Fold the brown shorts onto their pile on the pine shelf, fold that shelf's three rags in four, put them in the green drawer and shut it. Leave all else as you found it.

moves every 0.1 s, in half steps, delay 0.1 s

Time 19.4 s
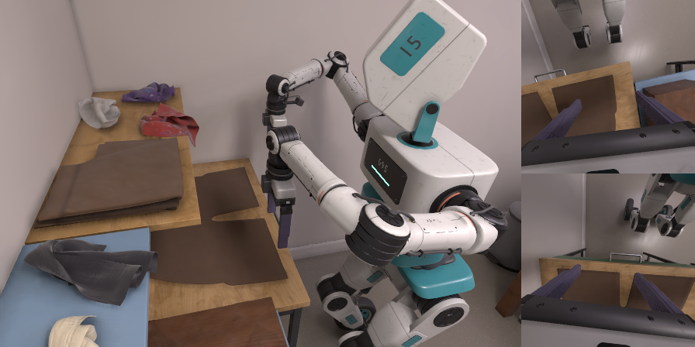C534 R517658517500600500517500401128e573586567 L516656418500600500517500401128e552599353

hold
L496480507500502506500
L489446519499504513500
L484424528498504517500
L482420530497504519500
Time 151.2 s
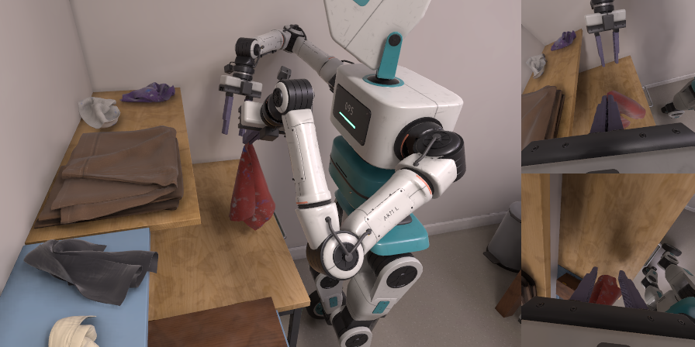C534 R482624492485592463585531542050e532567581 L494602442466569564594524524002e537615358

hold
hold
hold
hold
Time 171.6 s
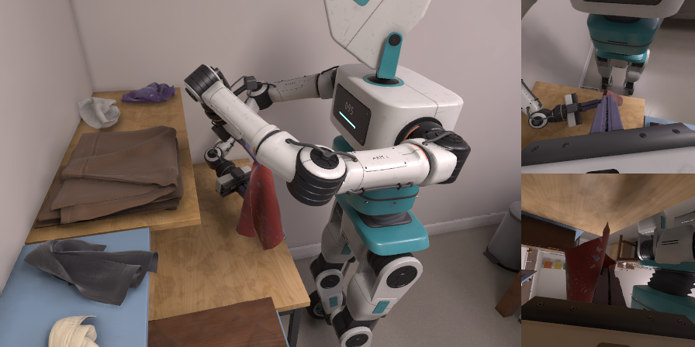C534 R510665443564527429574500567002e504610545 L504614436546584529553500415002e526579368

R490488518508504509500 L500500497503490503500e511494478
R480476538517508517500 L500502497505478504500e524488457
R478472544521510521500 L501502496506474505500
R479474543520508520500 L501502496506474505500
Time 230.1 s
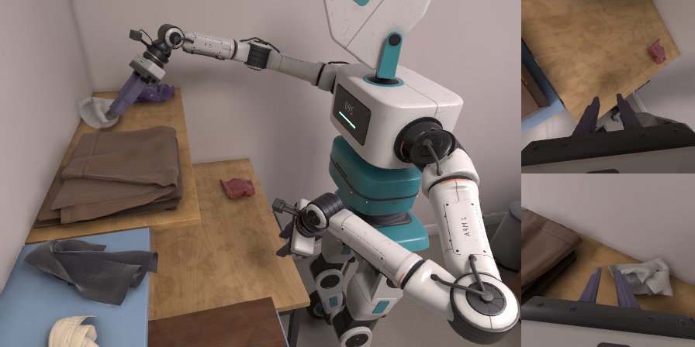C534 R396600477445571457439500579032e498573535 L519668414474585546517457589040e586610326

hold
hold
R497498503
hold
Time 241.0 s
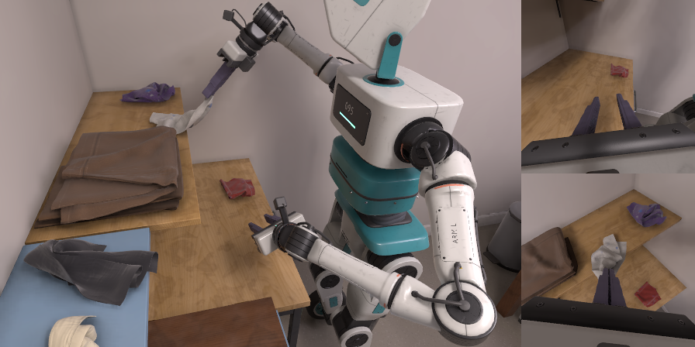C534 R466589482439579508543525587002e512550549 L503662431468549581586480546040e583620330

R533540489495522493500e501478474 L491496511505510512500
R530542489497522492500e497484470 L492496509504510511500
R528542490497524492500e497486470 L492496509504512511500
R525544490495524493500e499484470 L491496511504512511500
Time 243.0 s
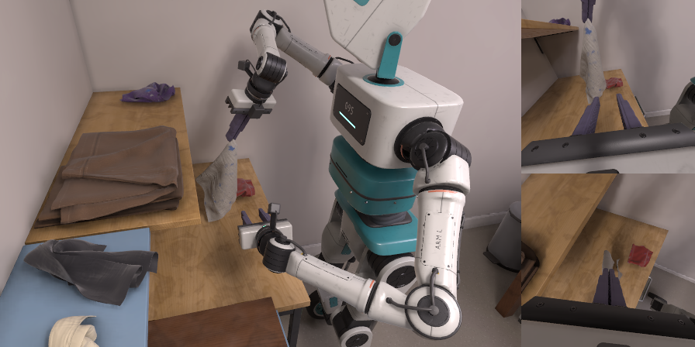C534 R481618475458587526581522555002e507549532 L498659437477534591597500524040e578630338

hold
hold
hold
hold
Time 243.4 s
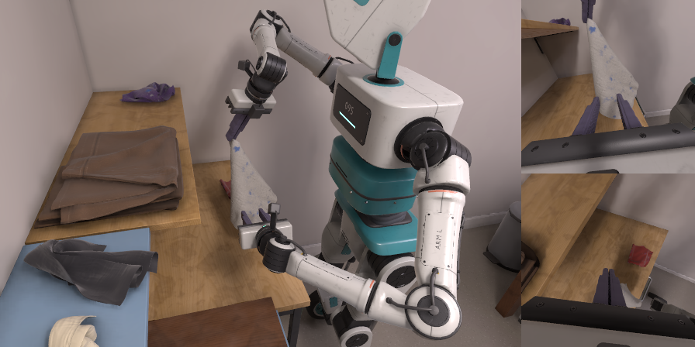C534 R481618475458587526581522555002e507549532 L498659437477534591597500524040e578630338

hold
hold
hold
hold
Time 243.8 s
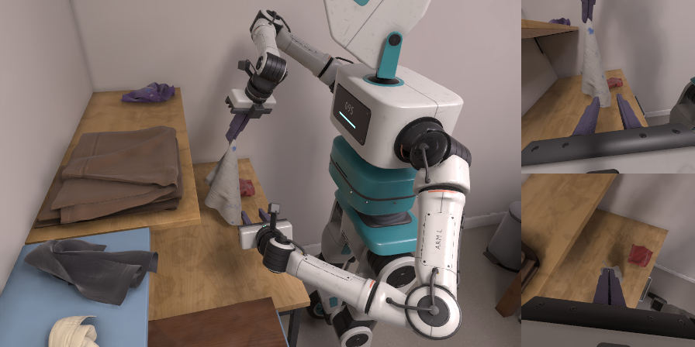C534 R481618475458587526581522555002e507549532 L498659437477534591597500524040e578630338

hold
hold
hold
hold
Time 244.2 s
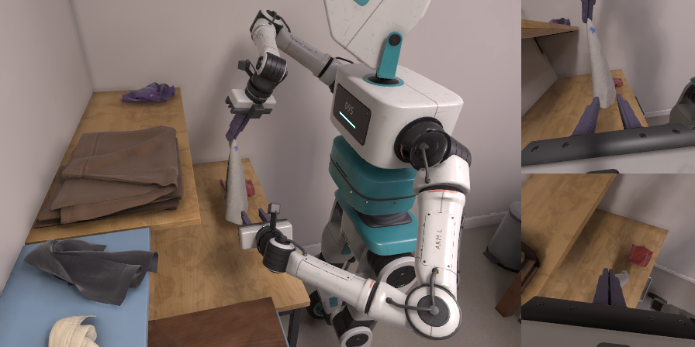C534 R481618475458587526581522555002e507549532 L498659437477534591597500524040e578630338

hold
hold
hold
hold
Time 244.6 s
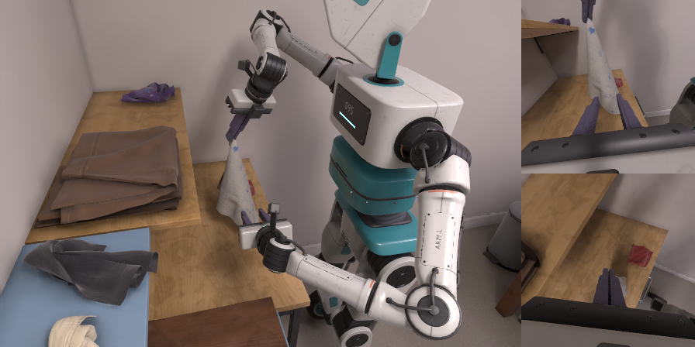C534 R481618475458587526581522555002e507549532 L498659437477534591597500524040e578630338

hold
hold
hold
hold
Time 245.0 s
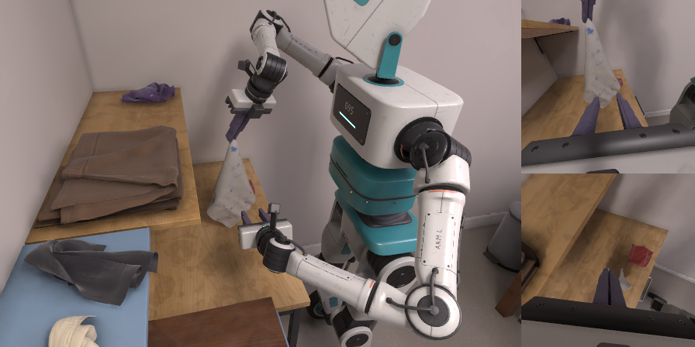C534 R481618475458587526581522555002e507549532 L498659437477534591597500524040e578630338

hold
hold
hold
hold
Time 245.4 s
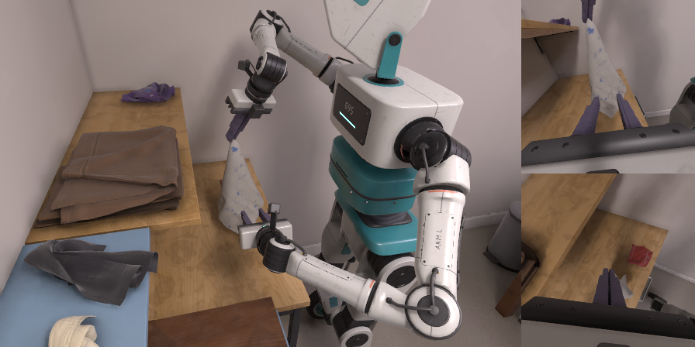C534 R481618475458587526581522555002e507549532 L498659437477534591597500524040e578630338

hold
hold
hold
hold
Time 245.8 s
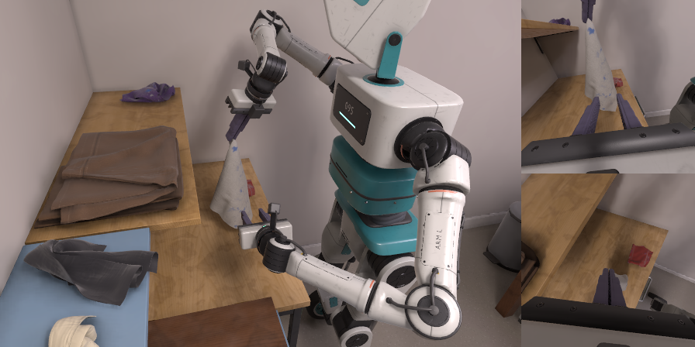C534 R481618475458587526581522555002e507549532 L498659437477534591597500524040e578630338

hold
hold
hold
hold
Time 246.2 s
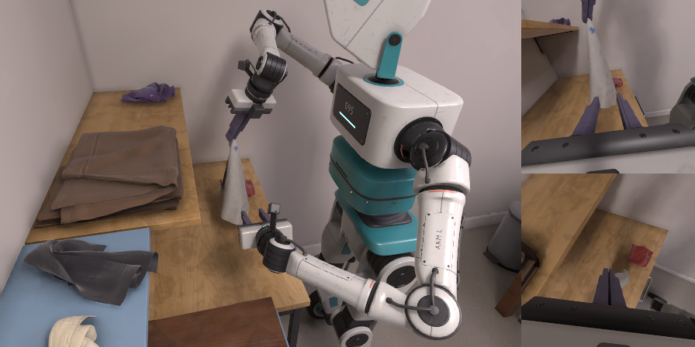C534 R481618475458587526581522555002e507549532 L498659437477534591597500524040e578630338

hold
hold
hold
hold
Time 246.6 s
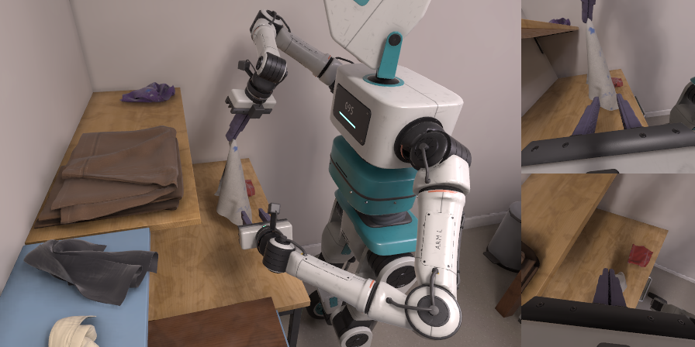C534 R481618475458587526581522555002e507549532 L498659437477534591597500524040e578630338

hold
hold
hold
hold
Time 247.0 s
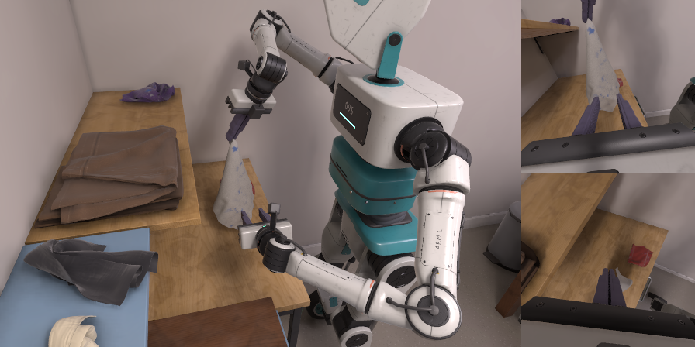C534 R481618475458587526581522555002e507549532 L498659437477534591597500524040e578630338

hold
hold
hold
hold
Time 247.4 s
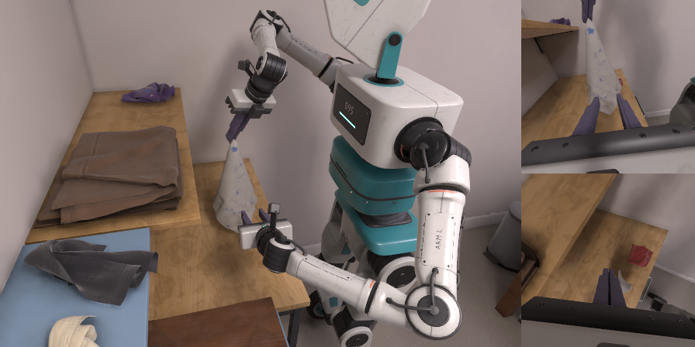C534 R481618475458587526581522555002e507549532 L498659437477534591597500524040e578630338

hold
hold
hold
hold
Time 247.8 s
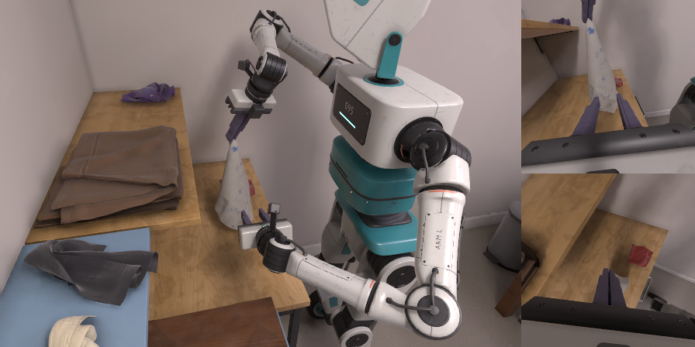C534 R481618475458587526581522555002e507549532 L498659437477534591597500524040e578630338

hold
hold
hold
hold
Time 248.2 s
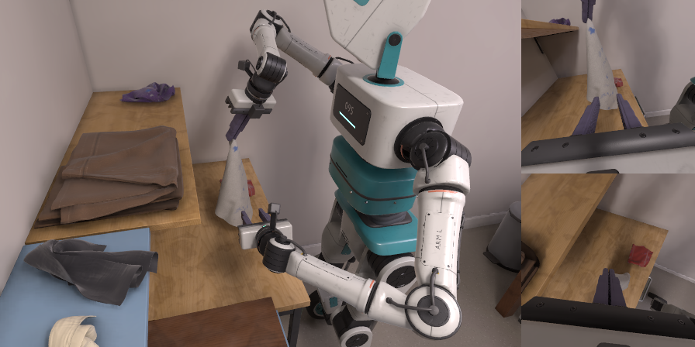C534 R481618475458587526581522555002e507549532 L498659437477534591597500524040e578630338

hold
hold
hold
hold
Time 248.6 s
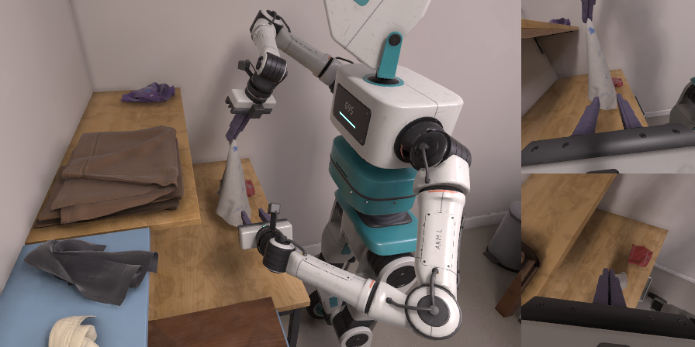C534 R481618475458587526581522555002e507549532 L498659437477534591597500524040e578630338

hold
hold
hold
hold
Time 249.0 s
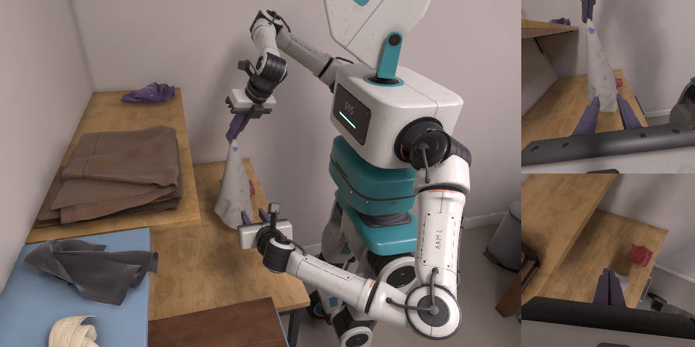C534 R481618475458587526581522555002e507549532 L498659437477534591597500524040e578630338

hold
hold
hold
hold
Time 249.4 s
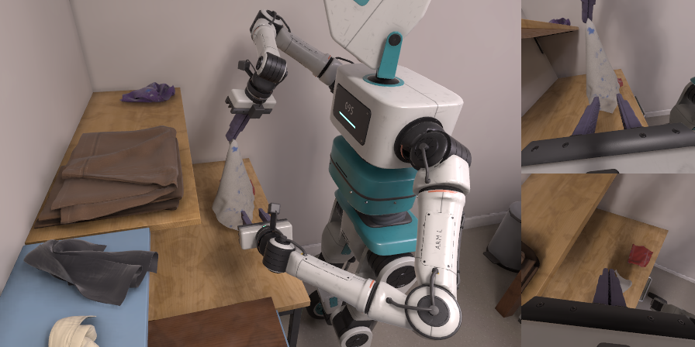C534 R481618475458587526581522555002e507549532 L498659437477534591597500524040e578630338

hold
hold
hold
hold
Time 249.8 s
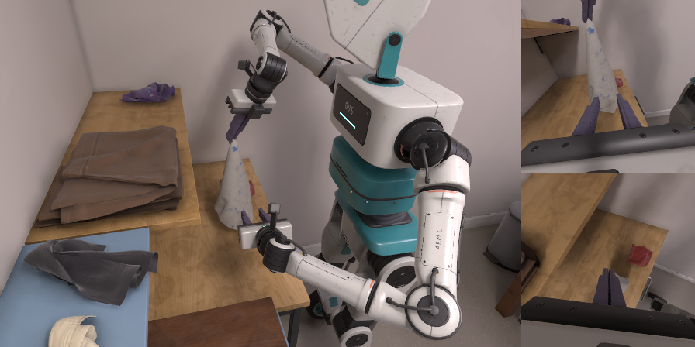C534 R481618475458587526581522555002e507549532 L498659437477534591597500524040e578630338

hold
hold
hold
hold
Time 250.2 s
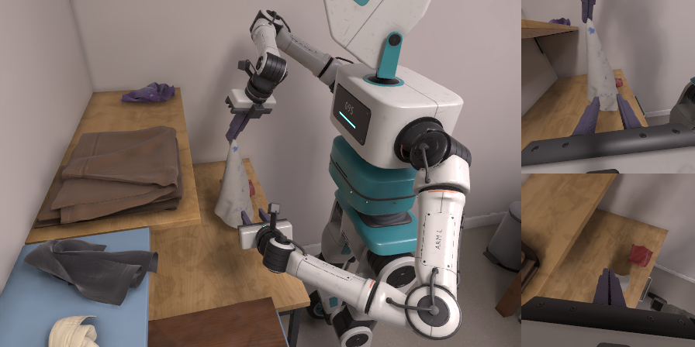C534 R481618475458587526581522555002e507549532 L498659437477534591597500524040e578630338

hold
hold
hold
hold
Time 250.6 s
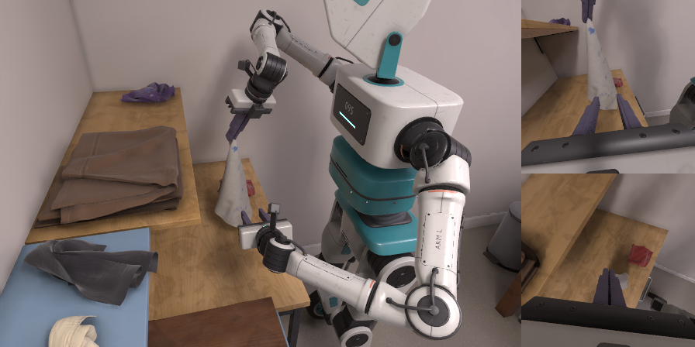C534 R481618475458587526581522555002e507549532 L498659437477534591597500524040e578630338

hold
hold
hold
hold
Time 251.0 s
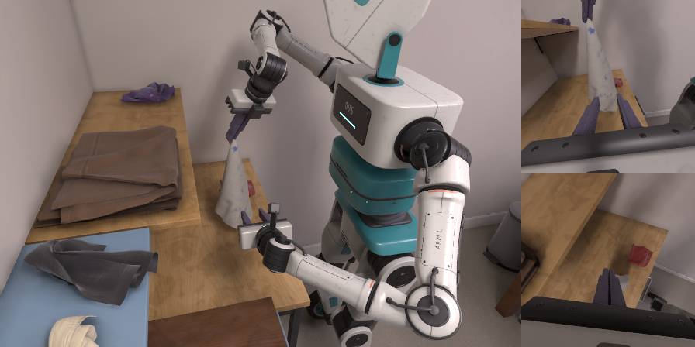C534 R481618475458587526581522555002e507549532 L498659437477534591597500524040e578630338

hold
hold
hold
hold
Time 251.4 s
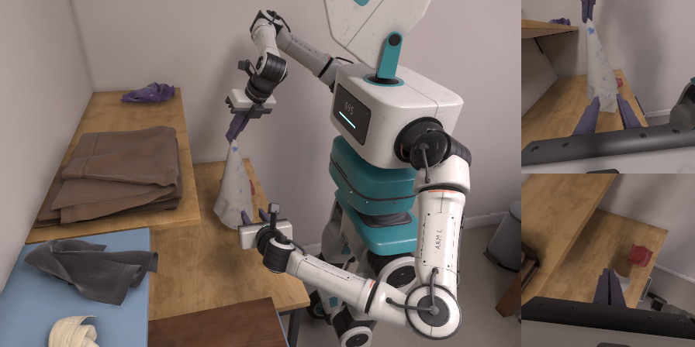C534 R481618475458587526581522555002e507549532 L498659437477534591597500524040e578630338

hold
hold
hold
hold
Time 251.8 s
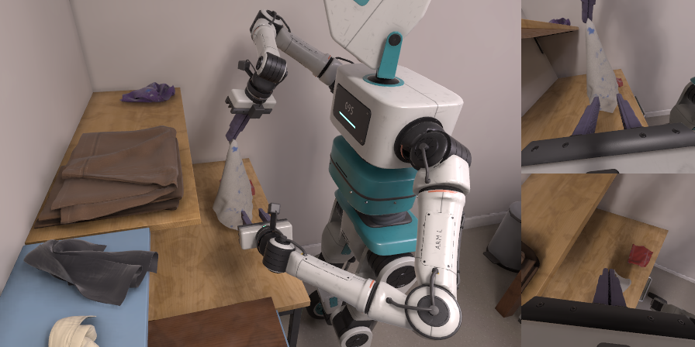C534 R481618475458587526581522555002e507549532 L498659437477534591597500524040e578630338

hold
hold
hold
hold
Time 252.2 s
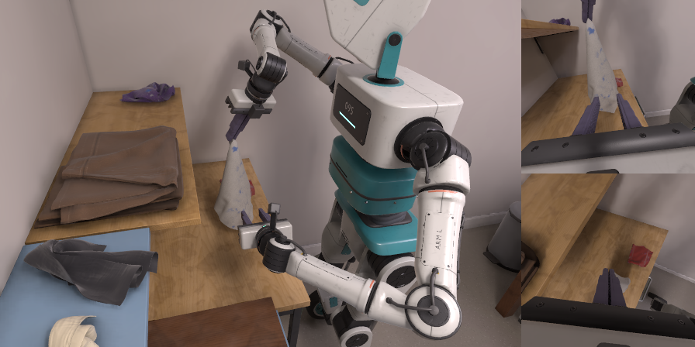C534 R481618475458587526581522555002e507549532 L498659437477534591597500524040e578630338

hold
hold
hold
hold
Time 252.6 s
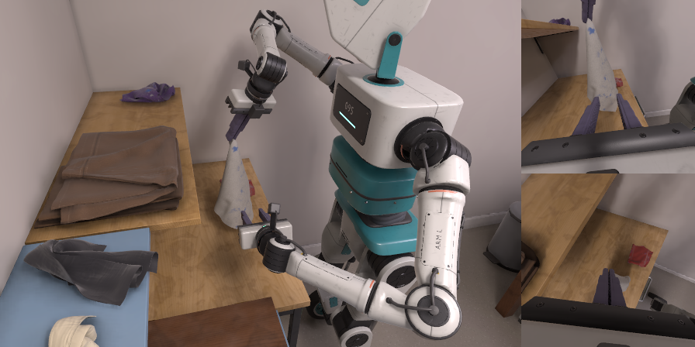C534 R481618475458587526581522555002e507549532 L498659437477534591597500524040e578630338

hold
hold
hold
hold
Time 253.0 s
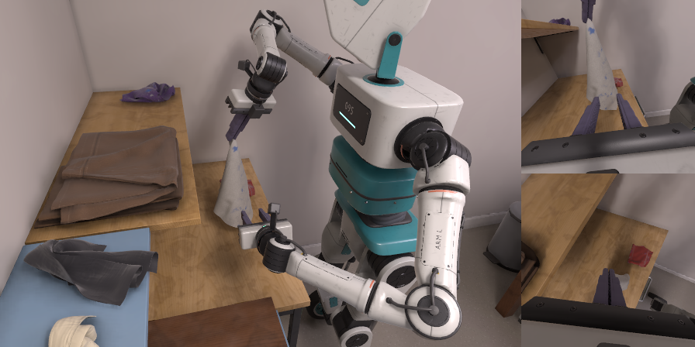C534 R481618475458587526581522555002e507549532 L498659437477534591597500524040e578630338

hold
hold
hold
hold
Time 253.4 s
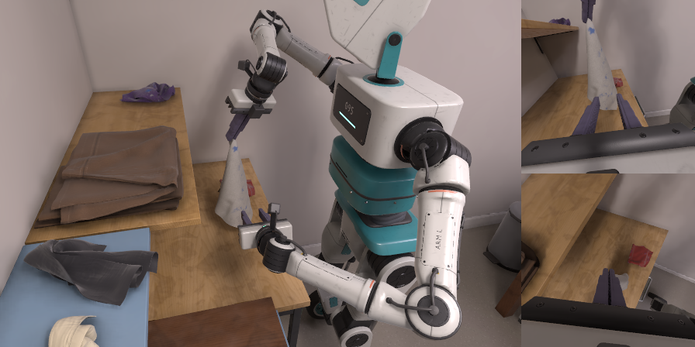C534 R481618475458587526581522555002e507549532 L498659437477534591597500524040e578630338

hold
hold
hold
hold
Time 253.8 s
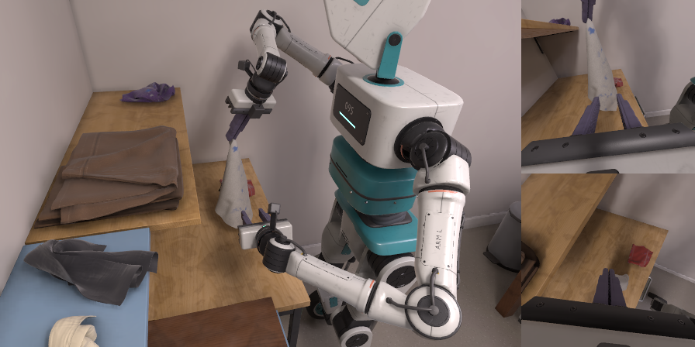C534 R481618475458587526581522555002e507549532 L498659437477534591597500524040e578630338

hold
hold
hold
hold
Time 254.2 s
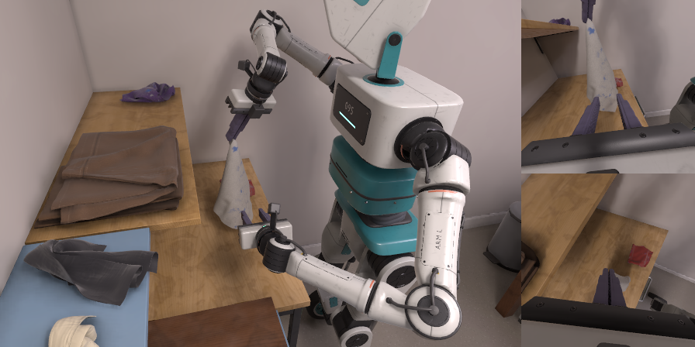C534 R481618475458587526581522555002e507549532 L498659437477534591597500524040e578630338

hold
hold
hold
hold
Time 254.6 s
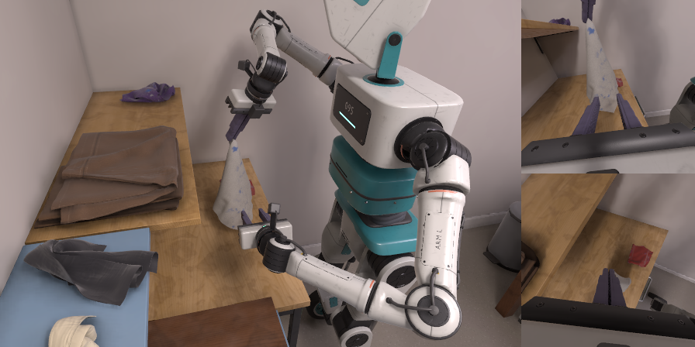C534 R481618475458587526581522555002e507549532 L498659437477534591597500524040e578630338

R500500500500494500500 L500502500
R501500498500488500500 L498504499500498500500
R501500498500484500500 L500504500
R500498497500482500500 L500504500500498500500
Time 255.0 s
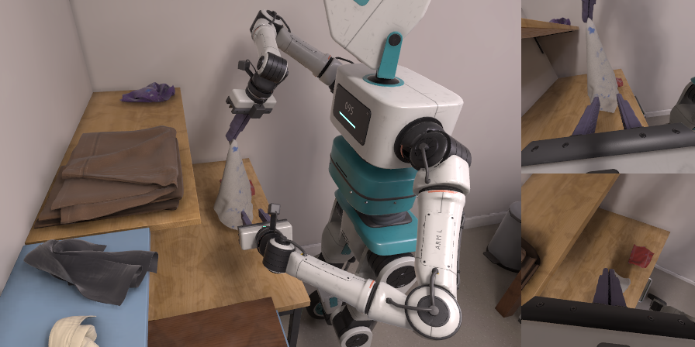C534 R481618475457587524577522560002e507550534 L498660437476534591597500525040e579630338

R500500497500480500500
R500500497500480500500 L500504500500498500500
R500500497500478500500 L500504500
R500500497500478500500 L500504500501498498500
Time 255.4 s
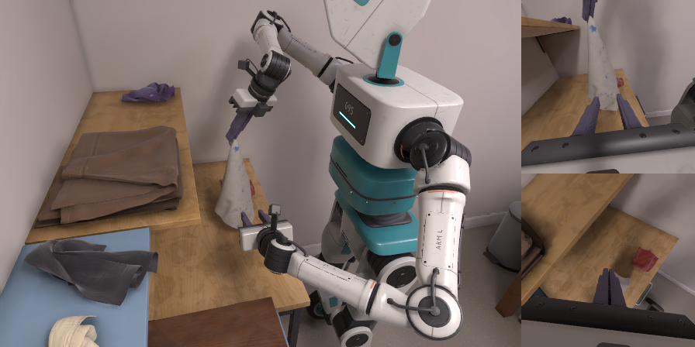C534 R481618474453587517567522571002e507551538 L498661437475534591596500526040e579630338

R500500497500476500500 L497504500
R498500496500476500500 L497504500502498501500
R500500497500474500500
R500500497500474500500 L500502500500496500500
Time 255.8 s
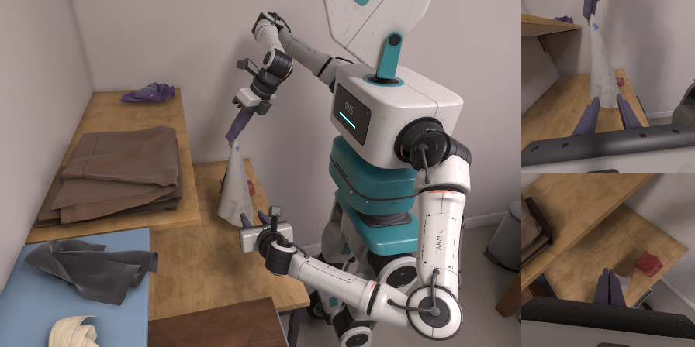C534 R480618474451587508553522582002e508552544 L498662437474533591596500528040e580631338

R500500497500474500500 L500504500
R498500496500472500500e511506530 L500504500500498500500
R500500497500472500500 L500504500
R500500497500472500500 L500504500500498500500
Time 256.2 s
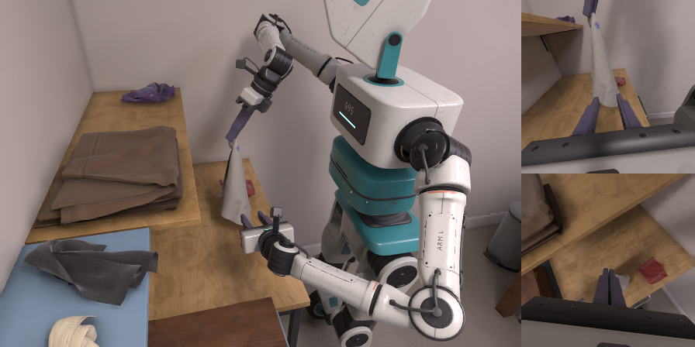C534 R480618473450587498535522591002e510554550 L498662437472534590596500530040e581631338

R501500496500470500500
R501500496500470500500 L498504499500498500500
R498500496500470500500 L498504499
R498500496500470500500 L500504500502498501500
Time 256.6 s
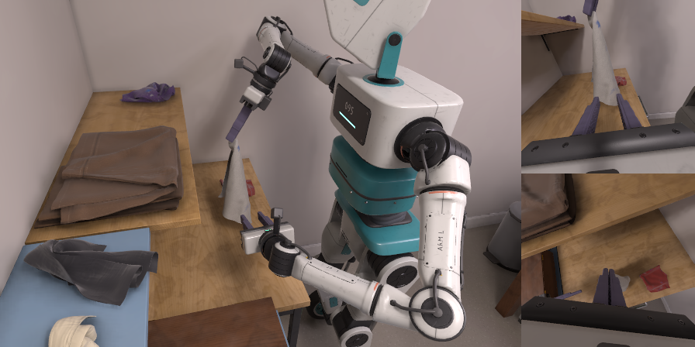C534 R481618472452587487513522597002e512558557 L498663437471533590595500531040e581631338

R500500497500470500500 L500504500502496501500
R501500496500470500500 L500504500
R501500496500470500500
R498500496500468500500 L500504500500498500500
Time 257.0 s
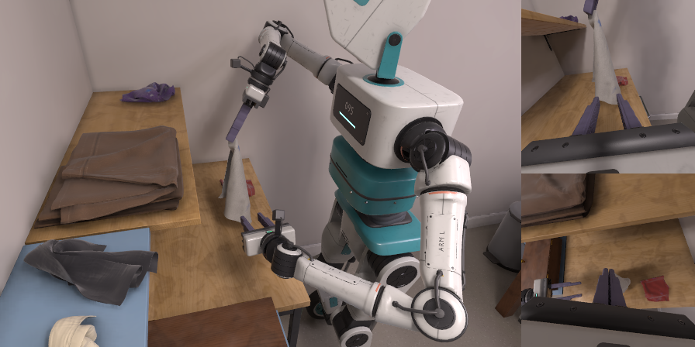C534 R480618471457587476490522597002e515563563 L498664437469533589595500533040e582632338

R498500496498468499500 L500504500
R500500497498470499500 L500504500500498500500
R500500497500470500500e511508515
R500500494500470500500 L500504500500498500500
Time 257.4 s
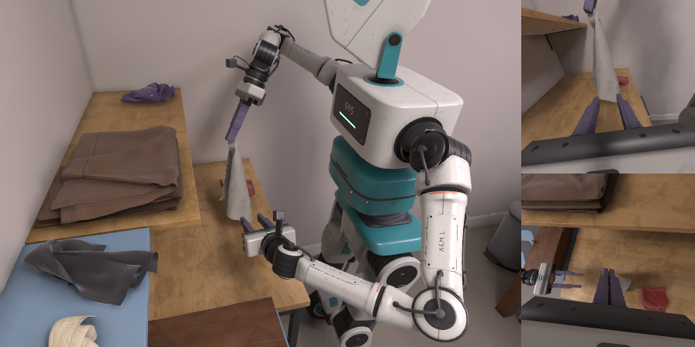C534 R480618471463587467471523593002e516566567 L498665437468533589594500534040e583632338

R500500494500470500500 L498504499
R500500497500472500500 L500504500500498500500
R500500497500472500500 L500504500
R500500497500472500500 L500504500501498498500
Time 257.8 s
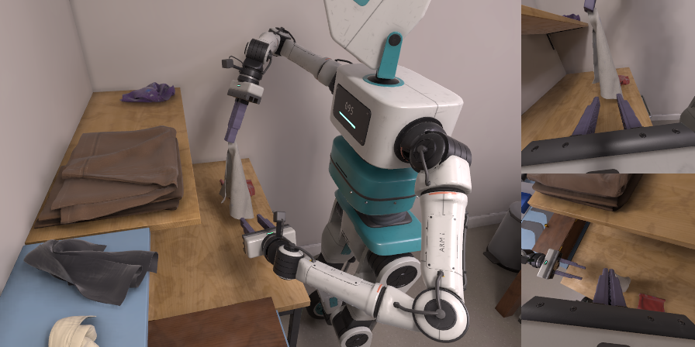C534 R480618470472587459448523583002e518569570 L497665437467533588594500535040e583632338

R500502497500472500500 L498504499503496500500
R500502497500474500500 L500504500
R501504496500474500500 L500502500500498500500
R501506496500474500500 L499502502
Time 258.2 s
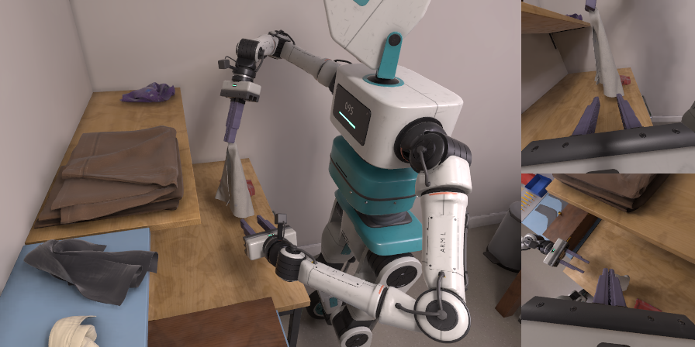C534 R480618469482587454432523570002e517571570 L497666437465532588593500537040e584633338

R500508497500476500500 L499504502500498500500
R500508497499478502500 L500504500
R500508497500478500500 L500504500500498500500
R498506499500480500500 L498504499
